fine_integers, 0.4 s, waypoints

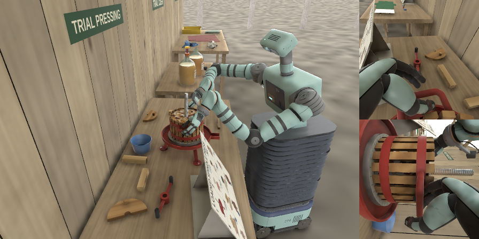R 623 -112 198, 74 -1 -67, 28 91 30, 28, tips 12 20 104, 21 63 105, 2 58 104. L 694 134 214, 67 -28 -69, -21 -96 19, 34, tips 12 -14 104, 20 -60 105, 5 -61 105. Base. Camera 910 1093 816, -17 -86 -48, -98 21 -2
62347,-11244,19837,4862,22599,2037,2793,1215,1962,10400,2068,6257,10497,225,5773,10447,69371,13407,21381,26649,-1736,10851,3352,1239,-1433,10433,2005,-6027,10533,499,-6064,10505,0,0,0

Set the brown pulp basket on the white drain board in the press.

61335,-12525,24394,5429,22674,2143,6108,1215,462,10400,1948,7466,10499,591,8003,10455,68101,15123,26995,26101,-2822,10976,3091,1243,-1726,10437,2011,-6039,10533,495,-6097,10513,1,6,7
